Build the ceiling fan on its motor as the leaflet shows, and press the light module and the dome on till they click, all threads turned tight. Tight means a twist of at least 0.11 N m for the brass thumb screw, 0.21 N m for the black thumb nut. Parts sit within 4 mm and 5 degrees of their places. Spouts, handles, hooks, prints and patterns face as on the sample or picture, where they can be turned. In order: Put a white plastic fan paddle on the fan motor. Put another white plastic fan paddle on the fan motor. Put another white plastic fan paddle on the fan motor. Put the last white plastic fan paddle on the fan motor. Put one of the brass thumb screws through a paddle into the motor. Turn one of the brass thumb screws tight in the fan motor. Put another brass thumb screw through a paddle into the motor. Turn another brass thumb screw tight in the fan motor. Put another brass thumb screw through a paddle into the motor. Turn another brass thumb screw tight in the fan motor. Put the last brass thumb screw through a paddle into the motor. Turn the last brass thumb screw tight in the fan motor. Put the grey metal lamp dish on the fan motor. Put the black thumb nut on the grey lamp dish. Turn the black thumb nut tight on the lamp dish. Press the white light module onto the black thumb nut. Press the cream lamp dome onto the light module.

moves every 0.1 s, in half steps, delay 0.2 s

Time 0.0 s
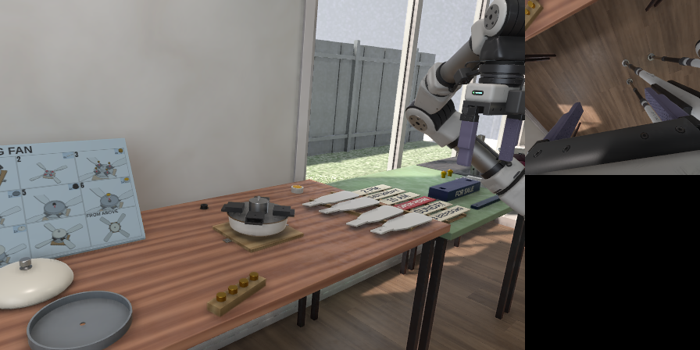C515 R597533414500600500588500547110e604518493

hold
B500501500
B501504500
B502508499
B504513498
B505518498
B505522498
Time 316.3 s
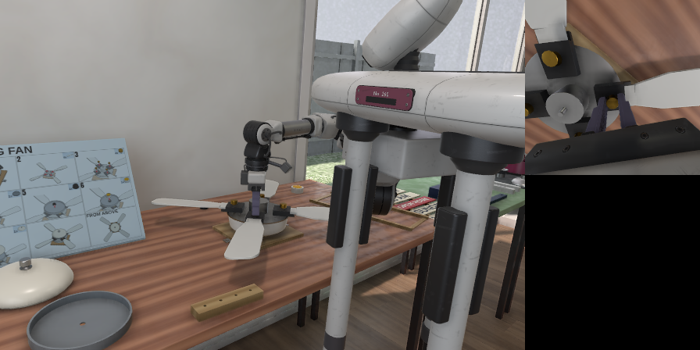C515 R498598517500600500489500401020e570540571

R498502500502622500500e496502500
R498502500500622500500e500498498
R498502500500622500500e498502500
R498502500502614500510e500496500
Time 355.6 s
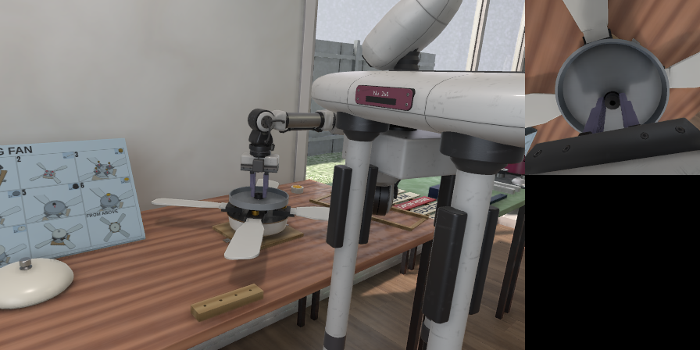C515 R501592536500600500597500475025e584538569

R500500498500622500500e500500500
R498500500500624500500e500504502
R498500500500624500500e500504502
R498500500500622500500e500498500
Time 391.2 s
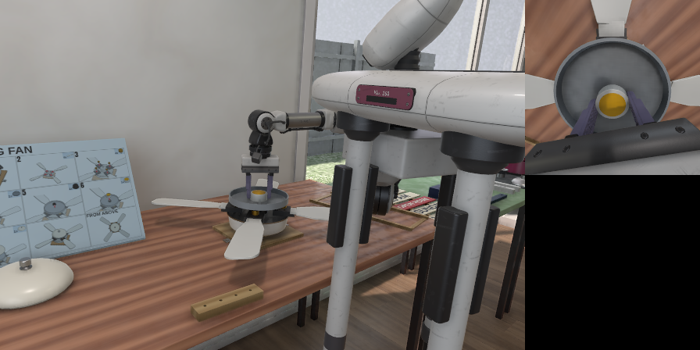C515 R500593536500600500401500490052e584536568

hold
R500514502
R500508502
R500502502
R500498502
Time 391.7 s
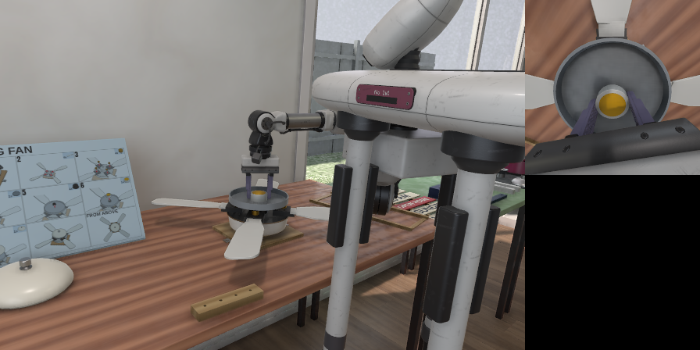C515 R500593536500600500401500490052e584537569

R500496502
hold
hold
R500500500
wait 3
R500500500500500500516
hold
hold
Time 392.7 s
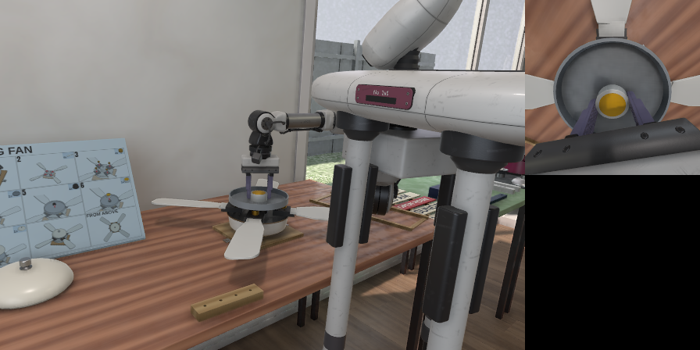C515 R500593536500600500401500490052e584537569

hold
R500490500
R500466502
R498440506
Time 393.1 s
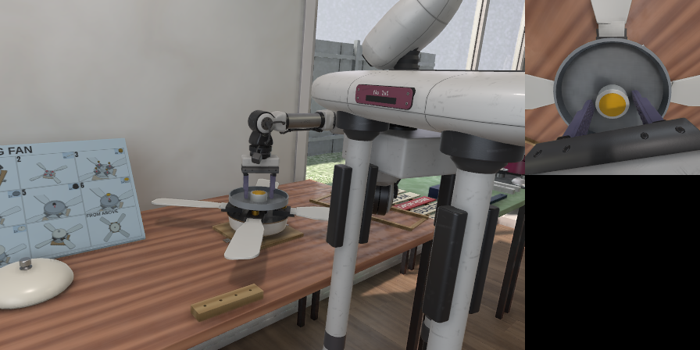C515 R500593536500600500401500490068e584537569

R495420512
R487414525
R476420543
R467436560e472490499
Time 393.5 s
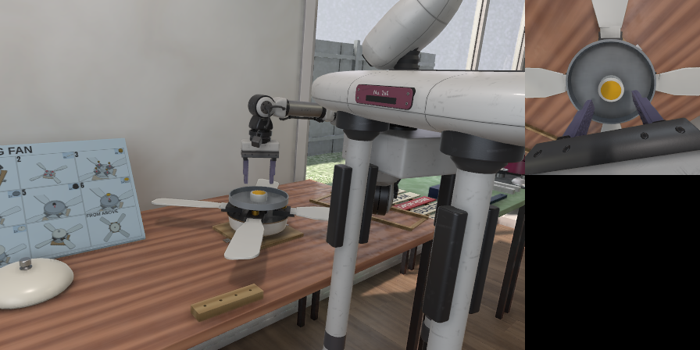C515 R500579538500600500401500490068e585532567

R461458572
R461478572
R467490560500500500500
R478498541
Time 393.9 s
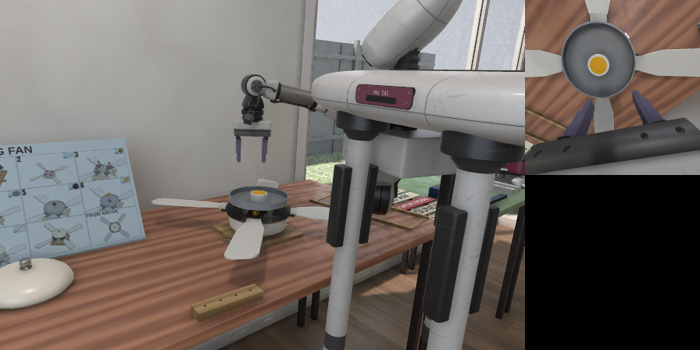C515 R492567551500600500401500490068e580529566

R489502521
hold
hold
hold
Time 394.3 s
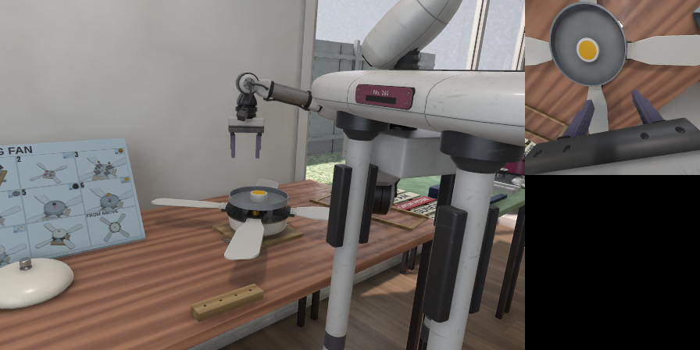C515 R488566559500600500401500490068e575530567

B500501500
B499506501
B497513502
B495520503
B493527504
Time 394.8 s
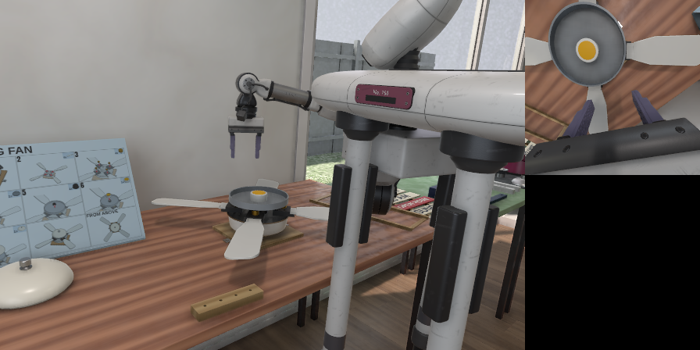C515 R488566558500600500401500490068e574530566

B492533504
B491537504
B490539505
B490539506
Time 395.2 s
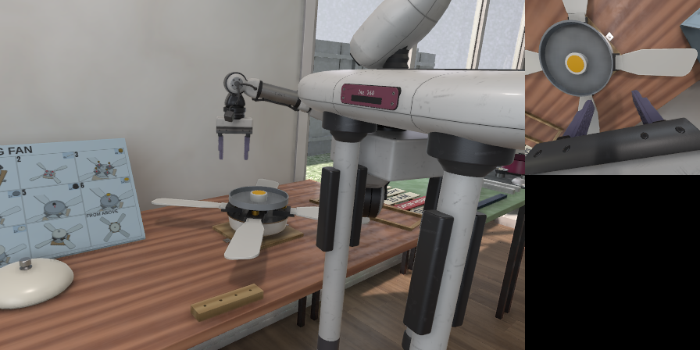C515 R478566550500600500401500489068e564530559

B490539506
B491537505
B492534504
B493528504
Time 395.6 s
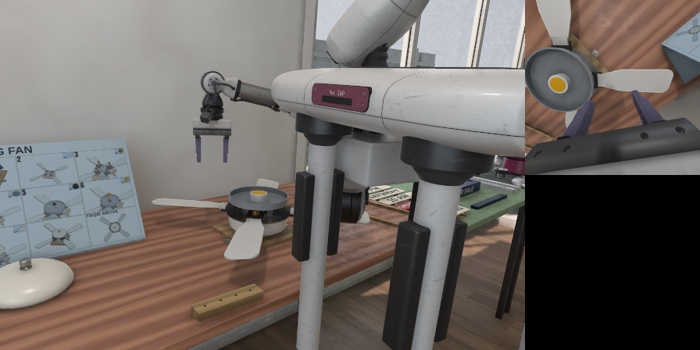C515 R462566538500600500401500487068e549530548

B495522503
B496515502
B498508501
hold
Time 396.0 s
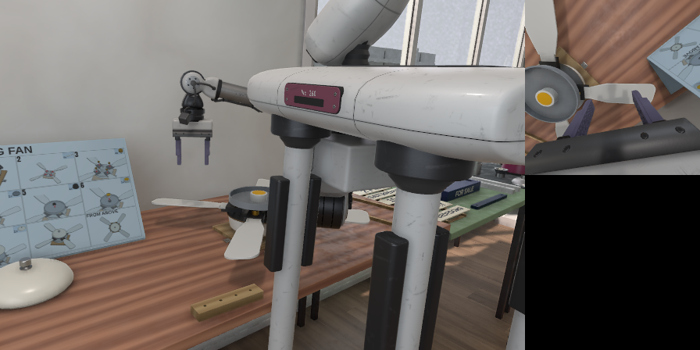C515 R450566528500600500401500486068e537530540

hold
hold
hold
R496500496500500500473
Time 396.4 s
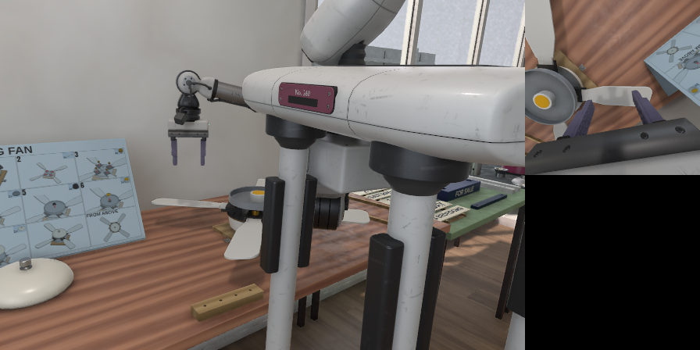C515 R449566527500600500401500486068e535530539

R481506481
R462512462
R443516442
R431518431e422498491
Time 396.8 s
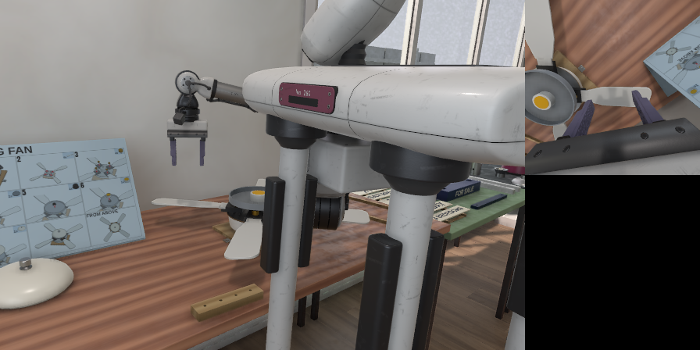C515 R447567526500600500401500486068e533530539

R423520425e404524496
R423522423500498500500e402528492
R423524423e407514480
R424520421e411502470
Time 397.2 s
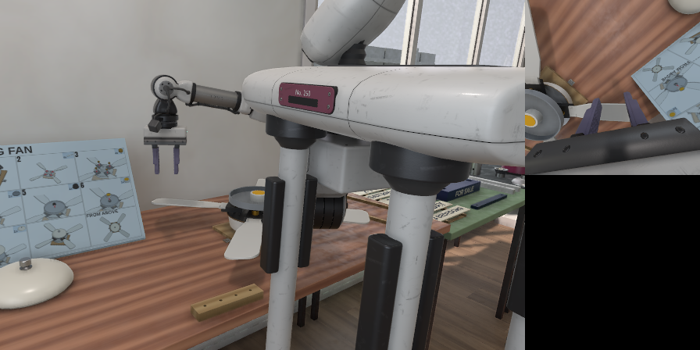C515 R433570512500600500401500486041e517530537

R424520421
R423522423
R423522423
R425522423
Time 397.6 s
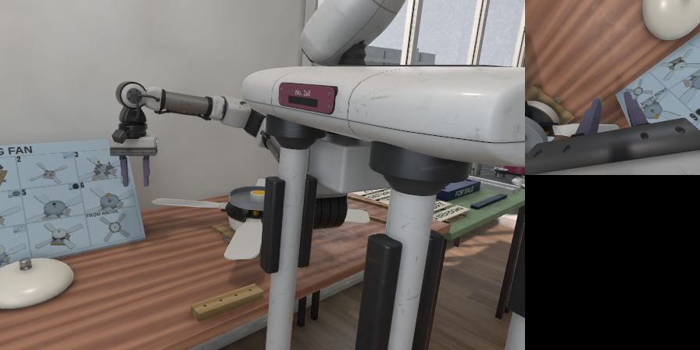C515 R417575495501600500401501485041e497532531

R425522423500498502500
R425522423
R423522423
R423524425
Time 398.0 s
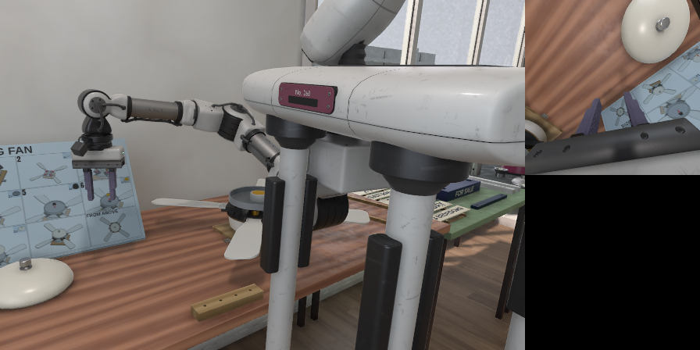C515 R400580479500600500401500484041e479534520

R425526425
R427532425498498500500
R431540429
R437550439
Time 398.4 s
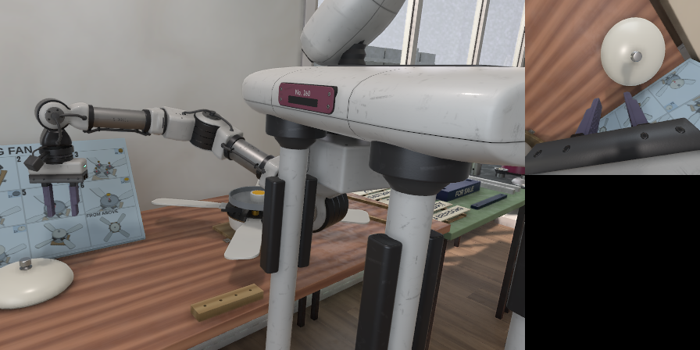C515 R384585463500600500401500484041e463538503

R458552460
R479548479
R492528494
hold
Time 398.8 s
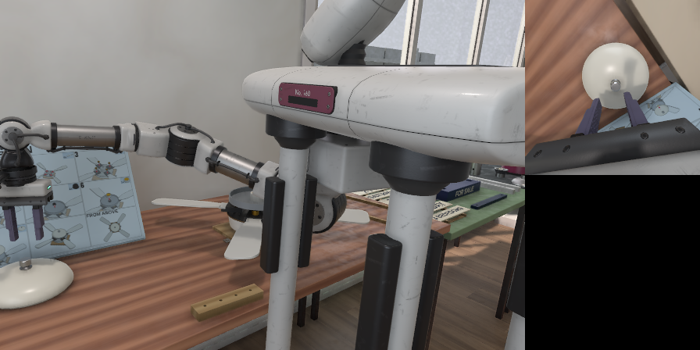C515 R372595450501600500401501483041e452545488

hold
hold
hold
hold
hold
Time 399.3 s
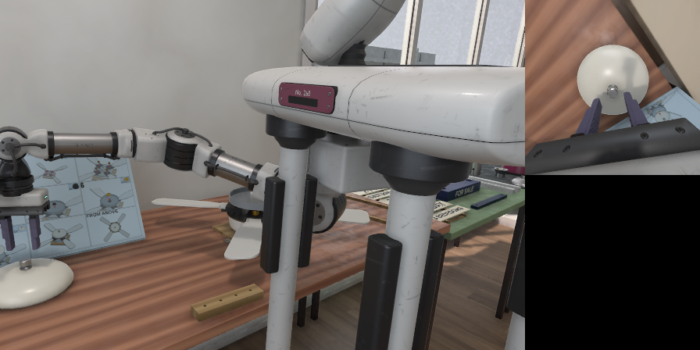C515 R370598449500600500401500483041e452547487

R500500502
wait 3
R500516498
R500532498
R500538498
R500536498
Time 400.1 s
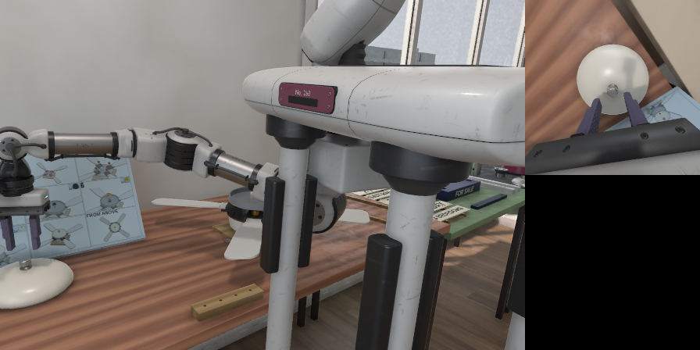C515 R370599449500600500401500483041e452548487

R502532500
R500526502
R500516500
hold
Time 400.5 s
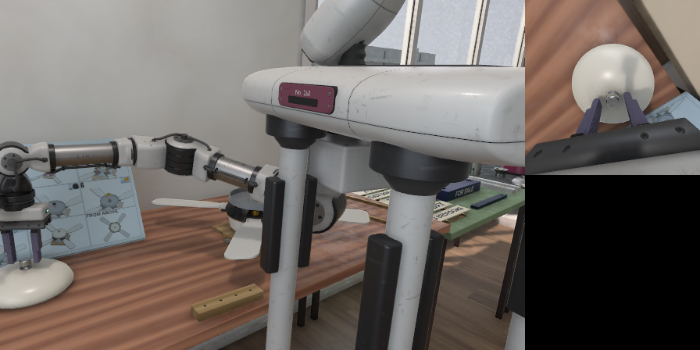C515 R371607449500600500401500483041e451551489

hold
R500498500502500500460
hold
R500500500
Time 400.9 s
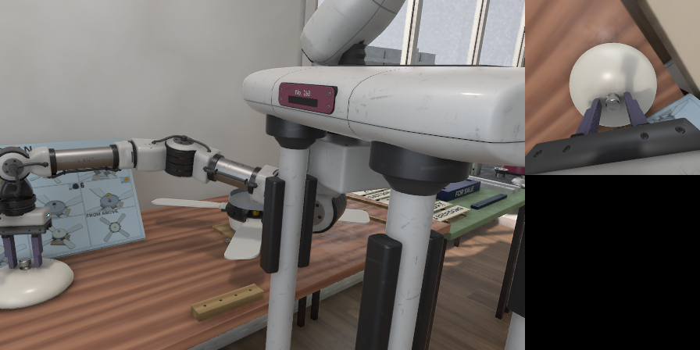C515 R371609449500600500401500483041e451552489

hold
hold
hold
hold
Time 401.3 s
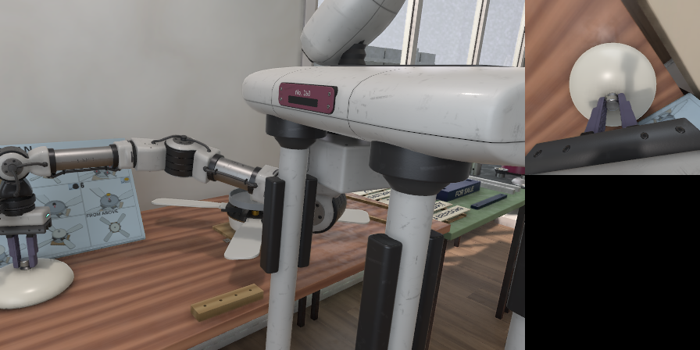C515 R371609449500600500401500483021e451552489

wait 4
R500502502
hold
hold
R500476500
R500444500
R502412502
R508398506
R519394511
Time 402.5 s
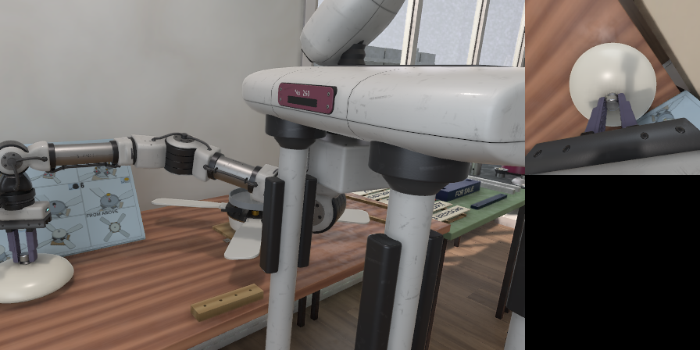C515 R371604449500600500401500483021e451549488

R529396519
R545406530
R560422541
R574446551
